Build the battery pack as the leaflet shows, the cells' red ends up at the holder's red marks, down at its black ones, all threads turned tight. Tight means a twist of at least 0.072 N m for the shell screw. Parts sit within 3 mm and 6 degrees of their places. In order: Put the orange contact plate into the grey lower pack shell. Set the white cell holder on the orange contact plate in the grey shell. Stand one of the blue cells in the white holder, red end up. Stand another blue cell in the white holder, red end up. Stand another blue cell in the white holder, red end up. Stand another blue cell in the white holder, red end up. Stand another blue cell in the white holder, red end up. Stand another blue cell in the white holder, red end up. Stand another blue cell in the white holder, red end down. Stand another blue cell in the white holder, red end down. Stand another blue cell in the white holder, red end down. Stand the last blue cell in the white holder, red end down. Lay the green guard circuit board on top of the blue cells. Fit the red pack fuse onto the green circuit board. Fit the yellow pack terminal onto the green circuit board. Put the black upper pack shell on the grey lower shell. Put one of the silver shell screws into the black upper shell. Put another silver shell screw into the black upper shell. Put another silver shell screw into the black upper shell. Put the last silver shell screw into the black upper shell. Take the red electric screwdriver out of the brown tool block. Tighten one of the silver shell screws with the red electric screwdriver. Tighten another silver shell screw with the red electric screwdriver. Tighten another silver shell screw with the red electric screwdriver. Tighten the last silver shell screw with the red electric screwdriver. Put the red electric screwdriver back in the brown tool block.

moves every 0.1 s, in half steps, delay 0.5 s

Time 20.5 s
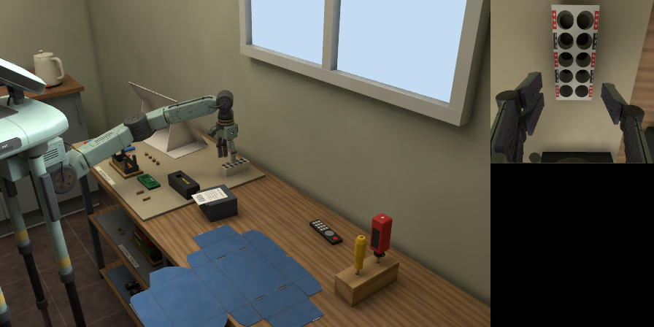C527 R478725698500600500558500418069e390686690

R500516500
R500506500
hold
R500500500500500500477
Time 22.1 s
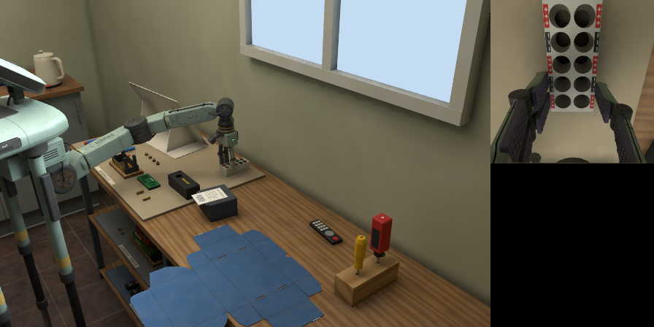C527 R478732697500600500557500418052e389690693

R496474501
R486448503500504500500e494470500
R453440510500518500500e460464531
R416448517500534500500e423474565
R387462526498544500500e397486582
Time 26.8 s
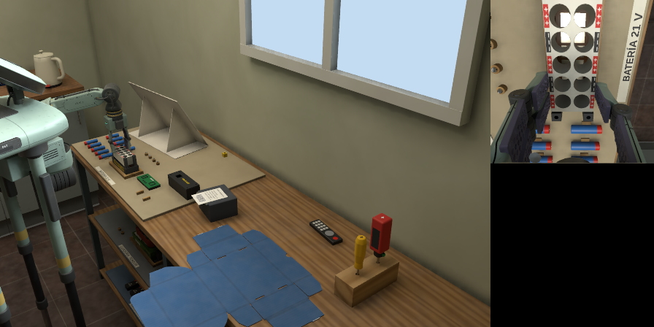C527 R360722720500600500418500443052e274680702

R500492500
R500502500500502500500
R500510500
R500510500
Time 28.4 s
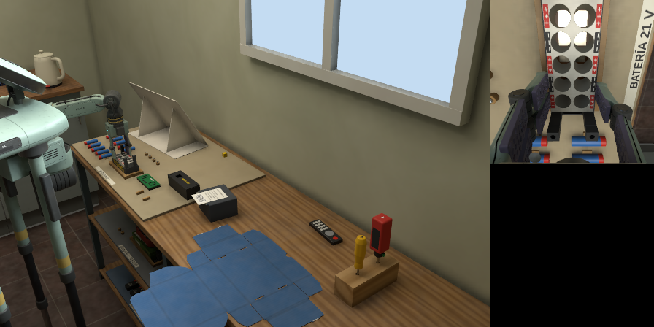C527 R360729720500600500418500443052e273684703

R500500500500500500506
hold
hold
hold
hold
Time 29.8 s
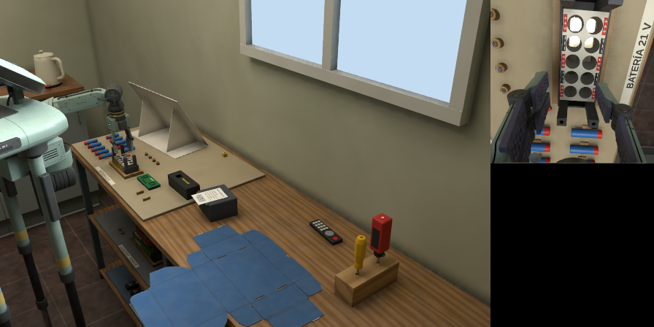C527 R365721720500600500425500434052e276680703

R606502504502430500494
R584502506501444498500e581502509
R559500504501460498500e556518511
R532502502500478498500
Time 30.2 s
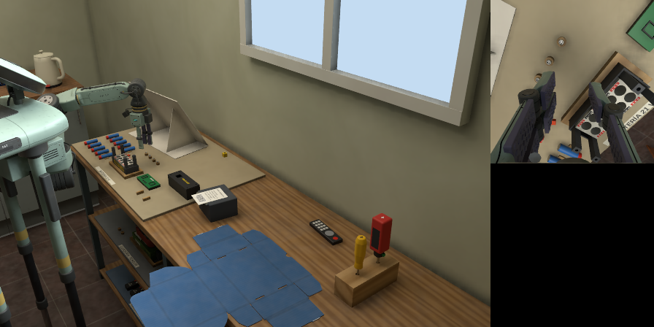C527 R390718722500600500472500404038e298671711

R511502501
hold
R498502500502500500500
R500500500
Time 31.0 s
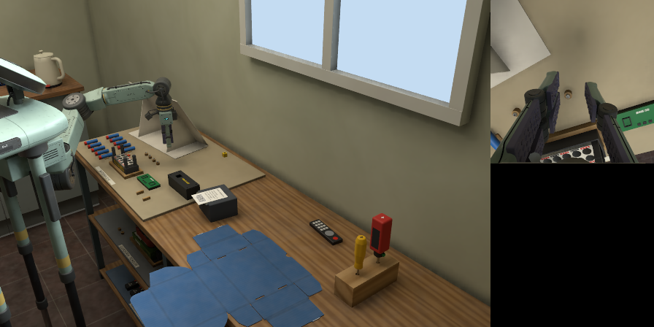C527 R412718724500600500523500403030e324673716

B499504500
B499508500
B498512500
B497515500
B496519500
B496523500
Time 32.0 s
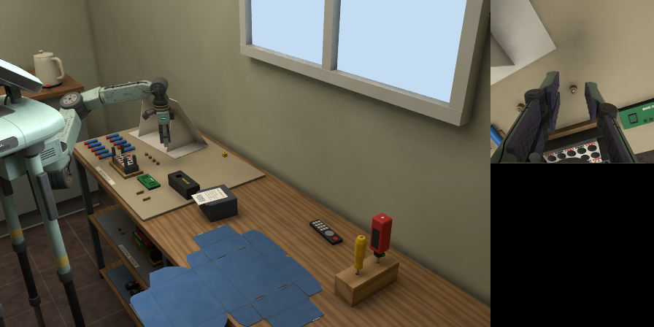C527 R408718726500600501523501403030e320672718

B493538500
B493540500
B493543499
B493545499
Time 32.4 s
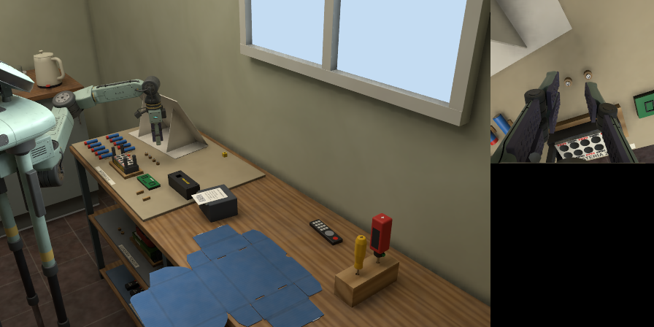C527 R399718731500600501523501403030e310672723

B492546500
B492546500
B492547500
B492546500
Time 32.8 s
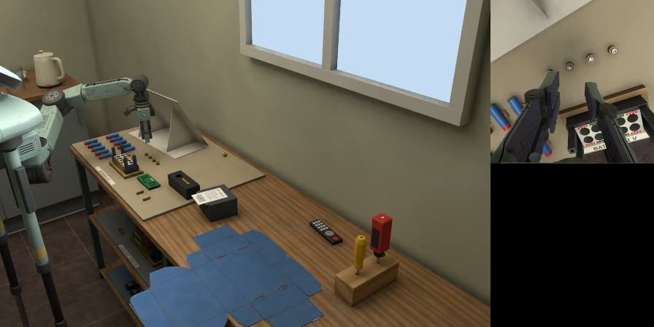C527 R385718738500600501523501403030e296672730

B492546500
B492546500
B492545500
B492543500
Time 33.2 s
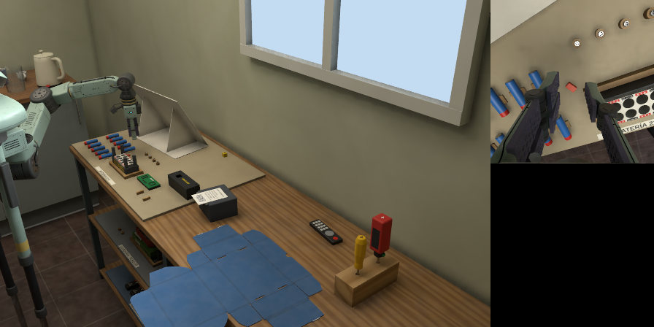C527 R368718747500600501523501403030e279673739

B492541500
B493539500
B494537500
B495534499
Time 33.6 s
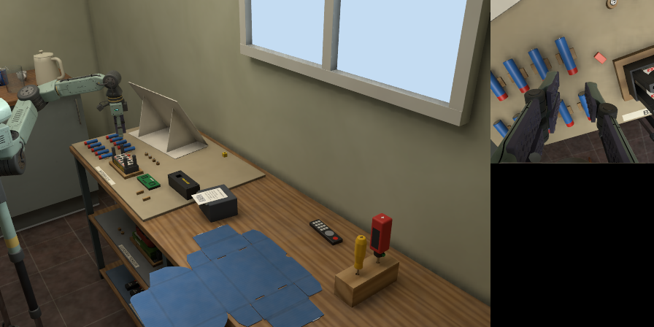C527 R351718756500600501523501403030e262673748

B495531500
B495528500
B495525500
B496521500
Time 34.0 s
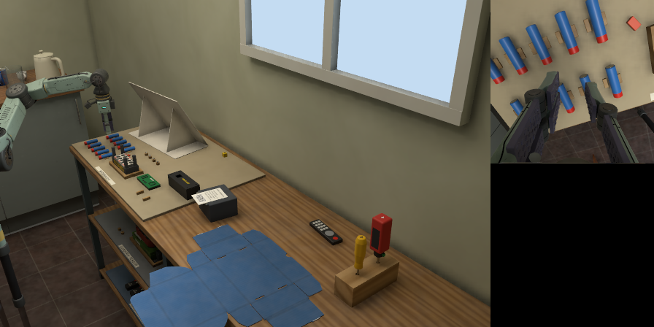C527 R335718764500600501523500403030e246673756

B497517500
B498513500
B499509500
B499505500
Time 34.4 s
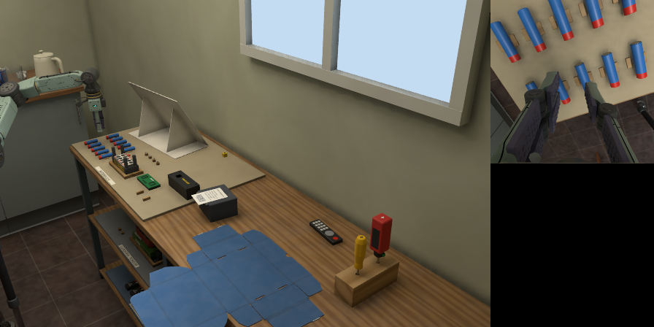C527 R323718771500600500523500403030e235673763

hold
hold
hold
hold
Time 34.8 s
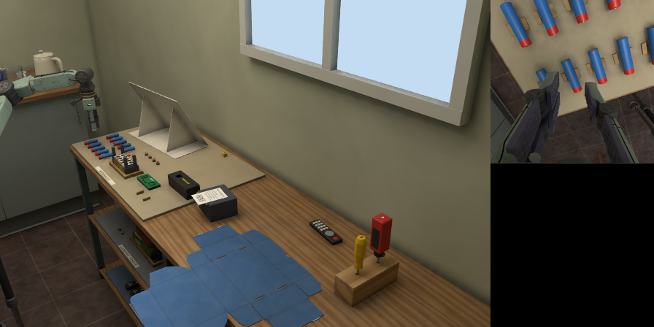C527 R317718774500600501523500403030e228673766

R517514512500486500500
R537528524500470500500
R556544533498458500500
R558548535500454500500
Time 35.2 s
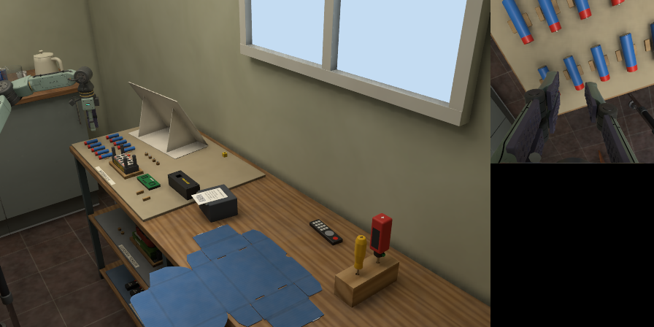C527 R316718775500600501523501403030e227673767

R547546529500462500500e546516501
R530538519502474500500e527510499
R515522509501488498500
hold
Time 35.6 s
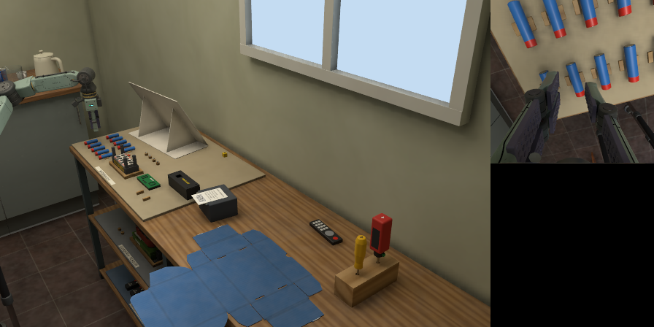C527 R319720777500600500533500406030e231674767

hold
hold
hold
R497520503
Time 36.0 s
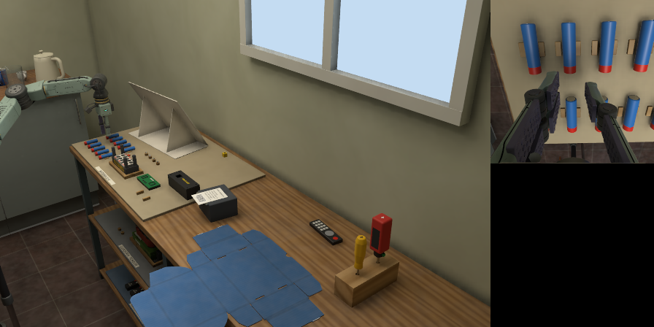C527 R329730783499600500556500417030e240677768

R495540505500502500500
R495546505
R499536502
R500520500
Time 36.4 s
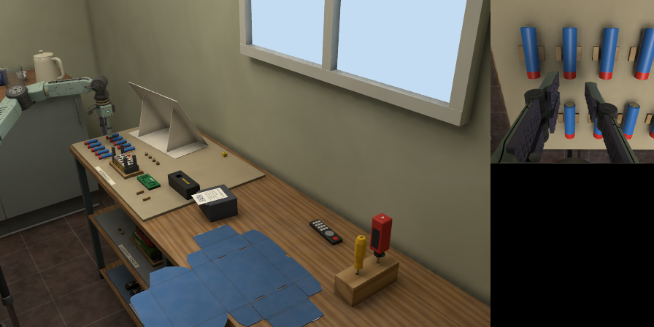C527 R329731784500600500558500418030e241678768

hold
hold
R500500500500500500480
hold
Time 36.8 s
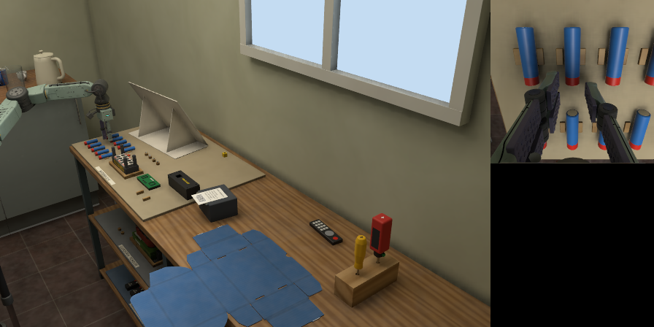C527 R329737784500600500557500418030e240681769

hold
hold
hold
hold
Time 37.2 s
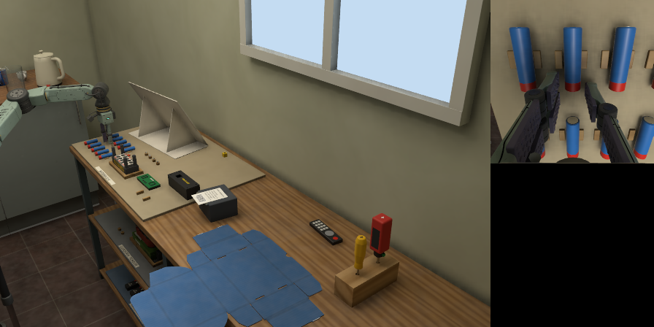C527 R329740784500600500557500418030e239683770

hold
hold
R501474498502502500500e500480494
R504448491503510497500e499466490
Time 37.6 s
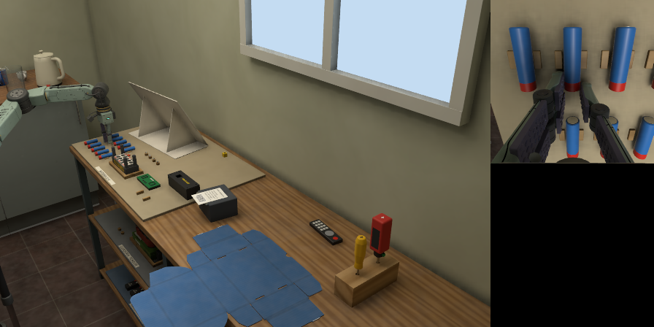C527 R329740784500600500557500418017e239683770

R514434474512530491500
R524440455521552484500e481488499
R531444443528568481500e476504504
R534448438531574478500e474504504
R535452435536576479500e475492500
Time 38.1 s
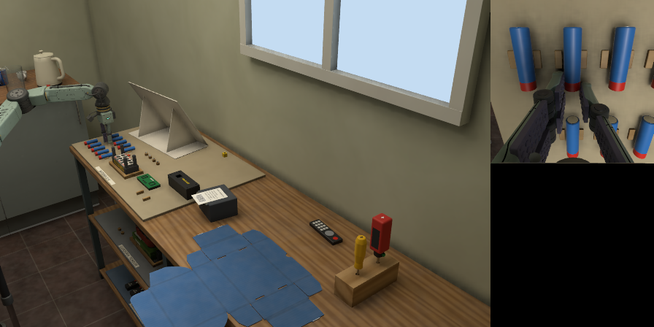C527 R329738784500600500556500417017e239682769

R535456435539574482500e481486497
R535456433544574487500e496504501
R535456433551570491500e511506501
R535460435557564496500e524500498
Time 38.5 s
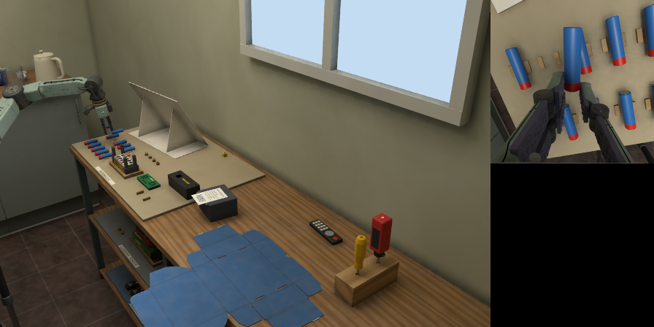C527 R333725776512599512527509404017e236678769

R537462433562562499500e533494494
R536468431564558500500e544506495
R536470431566554502500e545494491
R538474429569552503500e551496489
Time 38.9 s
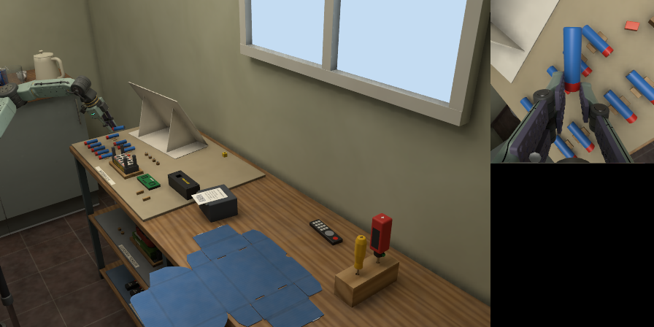C527 R341715763535590527477536410017e233677768

R538478429571552505500e550496487
R538484429571550505500e554506486
R537488427572546507500e561512487
R539492424577538510500e572500476
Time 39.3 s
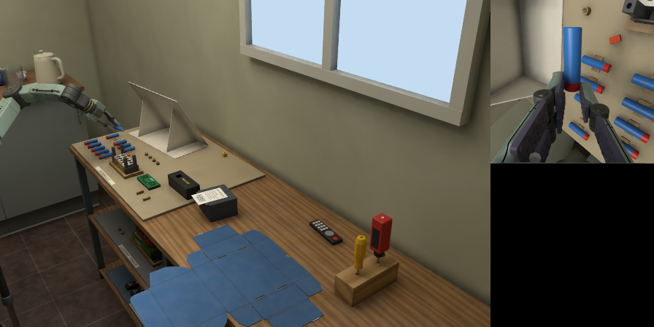C527 R348707749552574543444567452017e240677768

R539494424579530511500e583492462
R539496424583522512500e593490450
R537498427582516512500e591490444
R532502432575514512500e579494445
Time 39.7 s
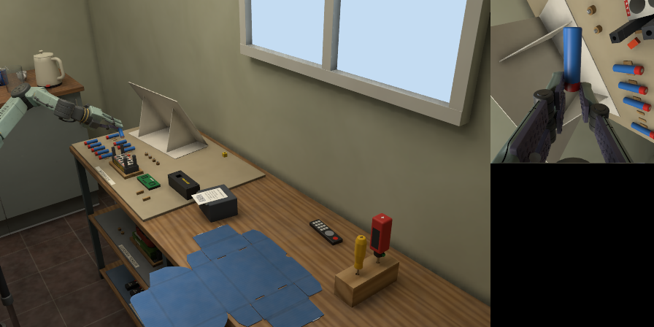C527 R356703734568551553434574512017e250676765

R528506439568512510500e568506452
R520518456549508506500e551512464
R514526474528504505500e531506478
R505518488513502503500e515502488
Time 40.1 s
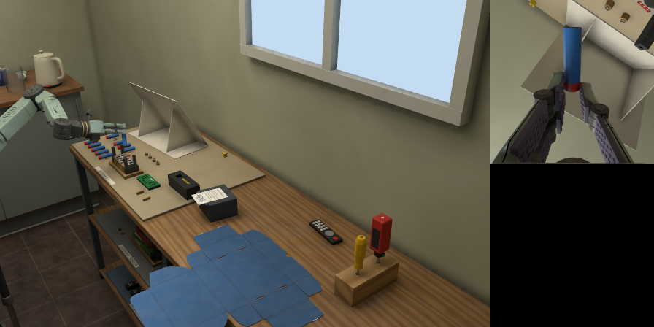C527 R364701718578525558438546564017e268675758

hold
hold
hold
R498520500
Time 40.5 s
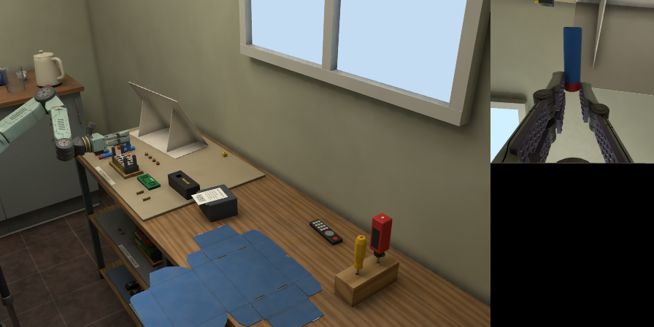C527 R370703706581503558442506581017e282676748

R496540501498500500500
R498552500
R500548500
R500536500
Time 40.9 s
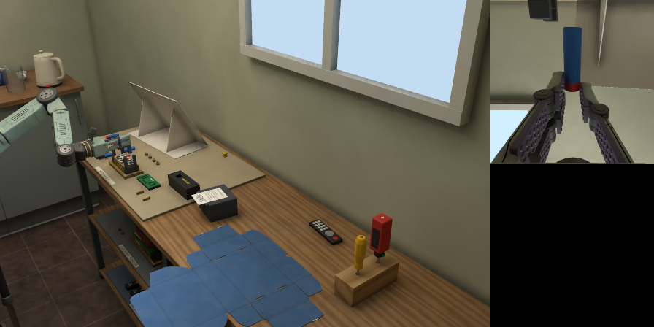C527 R371705704582500558442500582017e284676746

R500522498
R500512500
R500504500
hold
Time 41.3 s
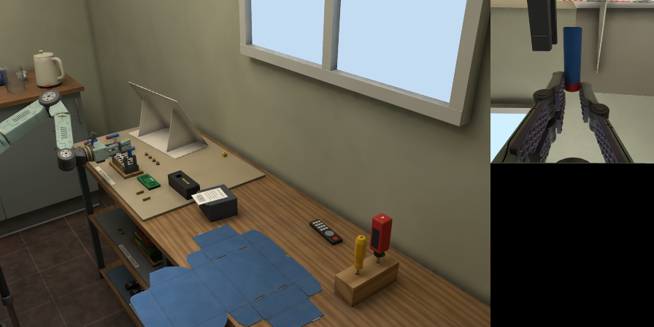C527 R371712705582501558442501582017e286680747

hold
hold
R500500500500500500510
R500500500500500500506
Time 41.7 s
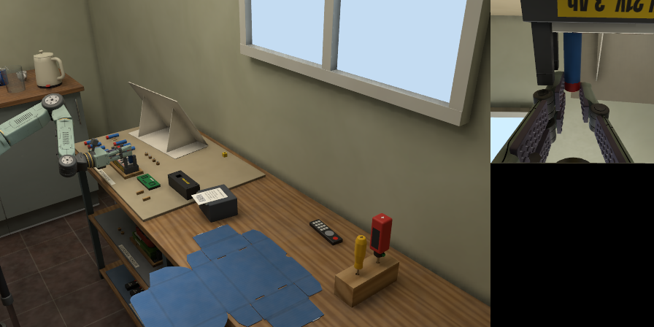C527 R371718704582501558442501582017e288683746

hold
hold
hold
hold
hold
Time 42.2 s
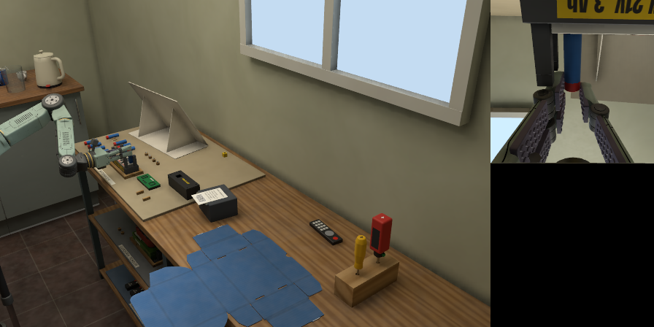C527 R371718704582501558442501582017e288683746

R499476504496500499500
R497454511485498498500
R490452525464494495500
R483468539440490492503
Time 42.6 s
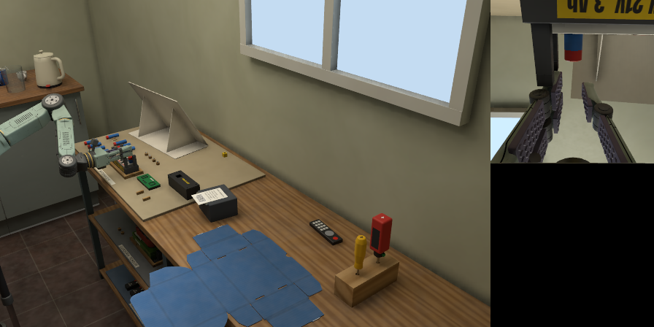C527 R371718704582501558442501582023e288683746

R480480552425488488500e445552559
R479486557418486486503
R479490557418482488500
R479494557418476488500
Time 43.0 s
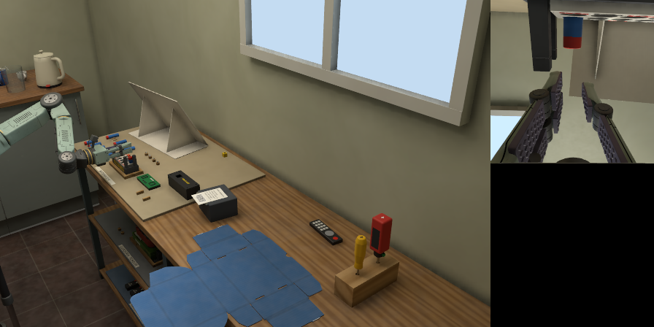C527 R370713705581503558442505581023e286682748

R478496559421464489500e470542522
R477498557426456492500e470484514
R477500555428452493500e462444512
R475504556429448495503e458446513
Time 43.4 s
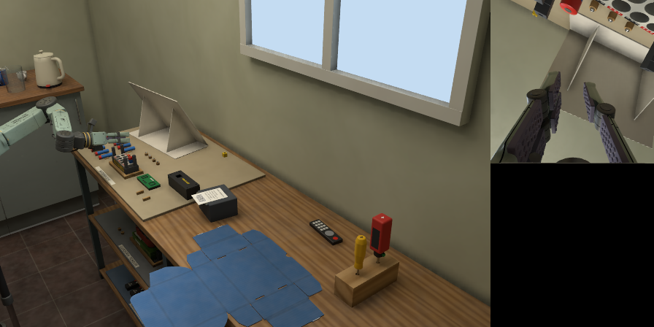C527 R366708715578526557438547563027e275691759

R476512553431446497500e462466512
R478516553431444497500e466482511
R478520553434442498500e470496512
R476522551436442500500e470500512
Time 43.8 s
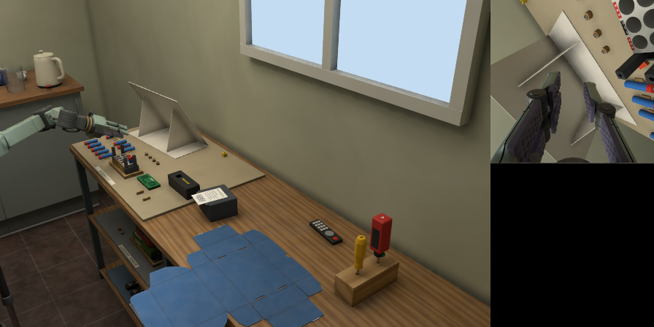C527 R362707727568552552434574512027e268700764

R477528549440438501500e477500508
R479532549444434506500e485506506
R479532549451432510500e492488500
R477534549456428515500e493472498
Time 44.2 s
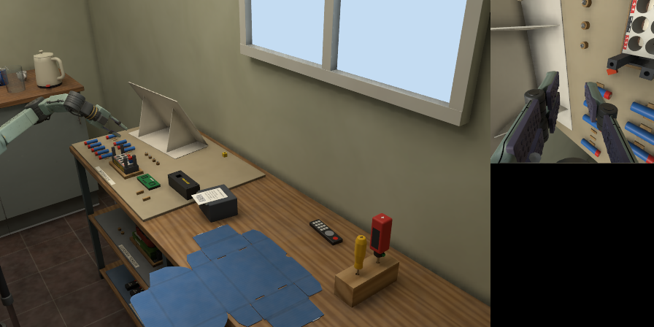C527 R357709738552574543445567451030e259692767

R477534549464424519500e500468494
R479536549469424522500e508470490
R480538544472430521500e512478491
R481536540476438518500e511494495
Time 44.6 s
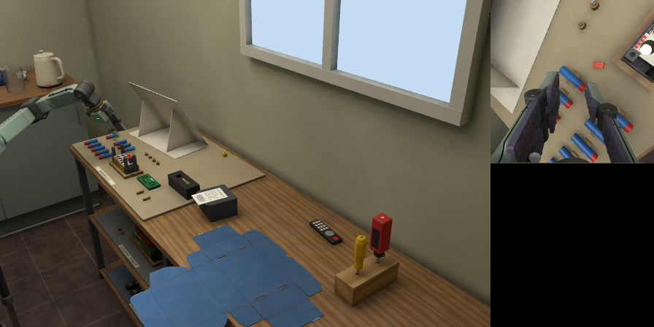C527 R352714748535590526477535409030e254693769

R486538526483456513500
R494538516490474509500
R498526507495488503500
hold
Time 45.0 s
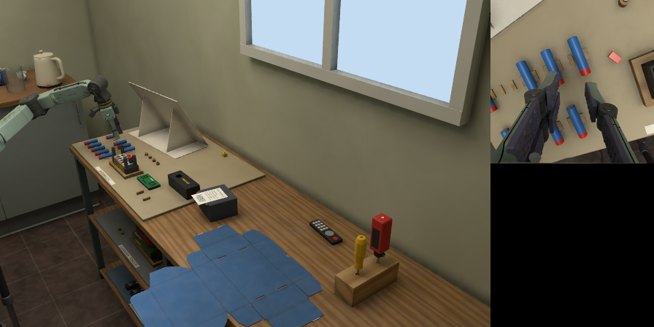C527 R347722758513598512526508404030e254687767

hold
hold
R500522502502502501500
R502540501
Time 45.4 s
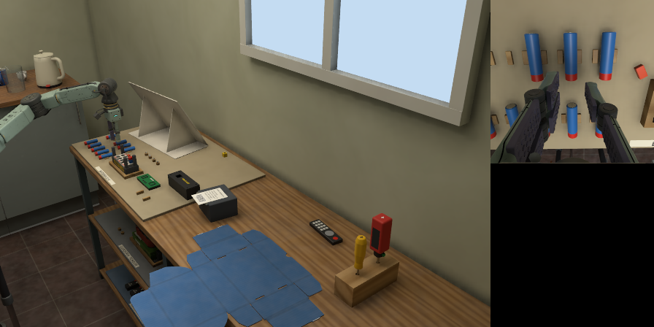C527 R345730765500600500557500418030e256688767

R502546501500502500500
R502536500
R500520500
R500508500
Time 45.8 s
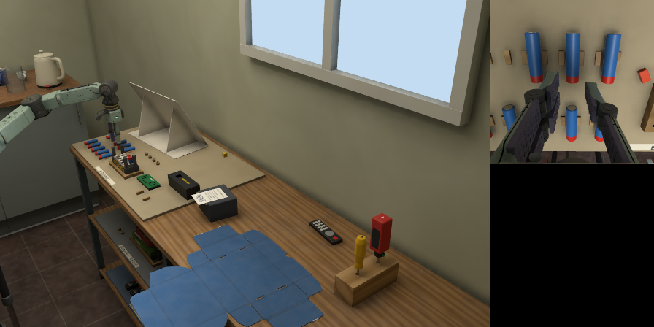C527 R344731765500600499558499419030e256689767

hold
R500502500500500500480
hold
R500502500
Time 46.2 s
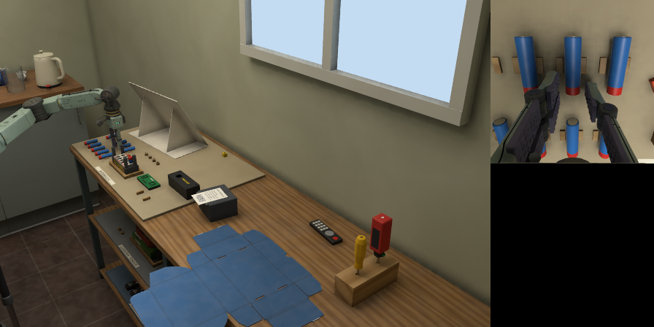C527 R345739765500600500557500418030e256694768

Re502494500
hold
hold
hold
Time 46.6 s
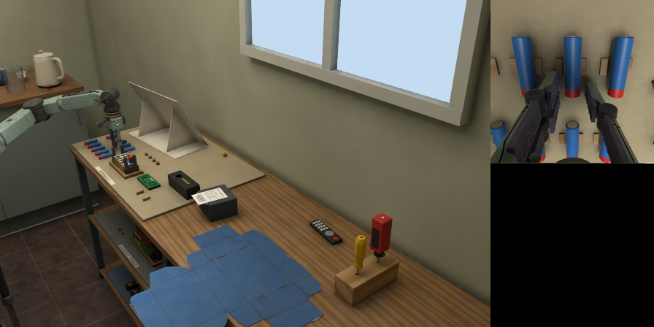C527 R345739765500600500557500418029e256694768

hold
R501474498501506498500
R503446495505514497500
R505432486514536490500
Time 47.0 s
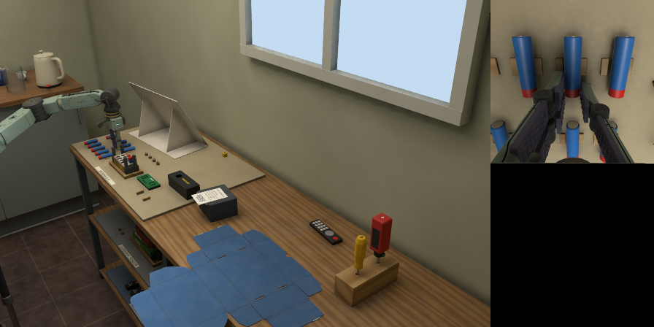C527 R345739765500600500557500418017e256693768

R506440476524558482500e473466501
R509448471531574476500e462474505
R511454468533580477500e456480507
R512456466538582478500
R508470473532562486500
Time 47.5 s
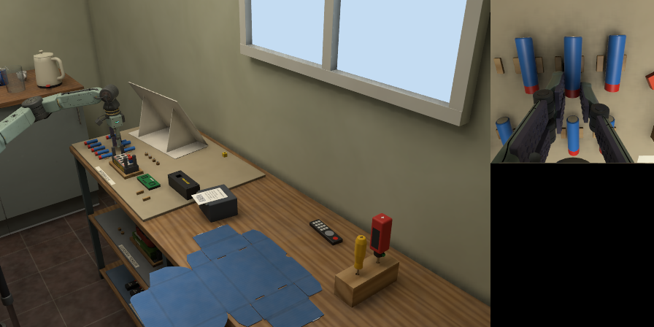C527 R345734765501600502553501415018e256691768

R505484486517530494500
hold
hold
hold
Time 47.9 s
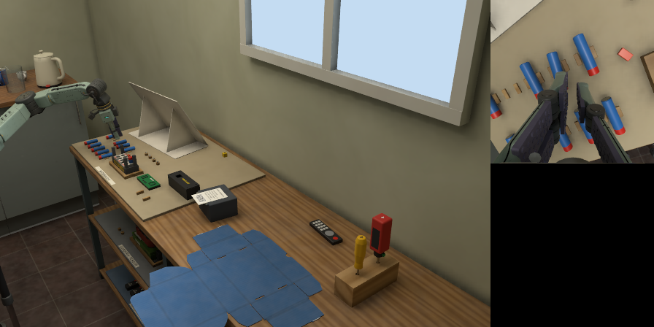C527 R347723759521596517509516402010e249685769

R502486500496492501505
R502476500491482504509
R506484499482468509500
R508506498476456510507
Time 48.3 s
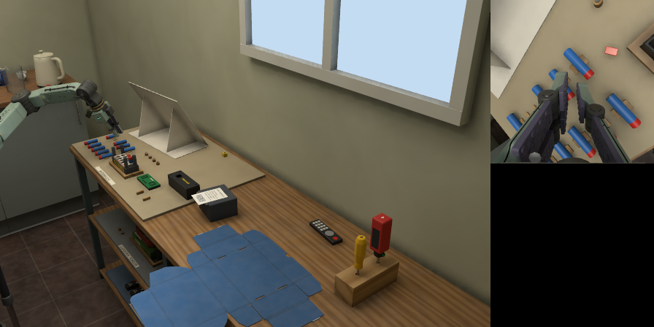C527 R348719756532592524483530406010e245684769

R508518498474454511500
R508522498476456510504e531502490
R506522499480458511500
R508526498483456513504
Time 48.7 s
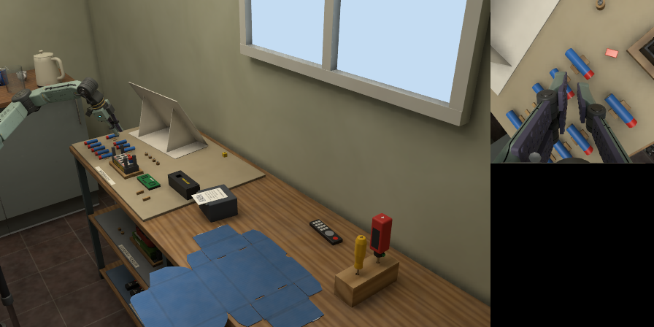C527 R348716756530593523489527404015e247683768

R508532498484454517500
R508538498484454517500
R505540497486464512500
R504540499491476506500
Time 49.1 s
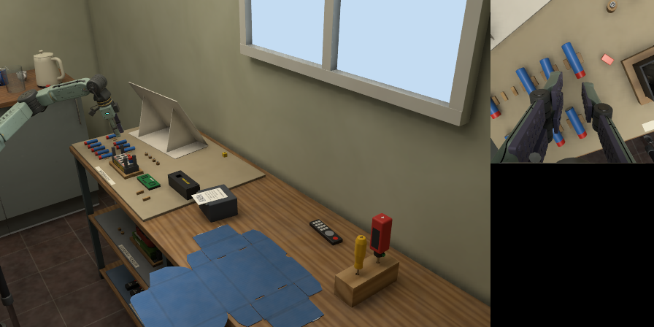C527 R350719755517598513517510402025e254683766

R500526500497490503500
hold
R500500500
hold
